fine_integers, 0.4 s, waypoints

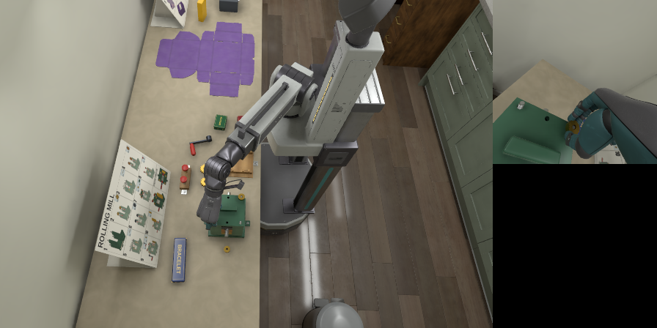R 368 532 177, -1 0 -100, 27 96 0, 16, tips 15 32 121, 23 62 122, 6 65 123, -8 28 66, -17 31 57. Base. Camera 337 926 1370, -7 -47 -88, -100 3 6
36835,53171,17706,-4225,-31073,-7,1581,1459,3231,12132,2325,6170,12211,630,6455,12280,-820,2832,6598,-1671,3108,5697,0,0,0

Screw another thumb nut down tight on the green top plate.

36927,53220,17760,-7111,-30569,-73,60,1951,5922,10834,2182,5063,11850,531,4757,11485,-825,2828,6384,-1566,3110,5767,4,2,-1
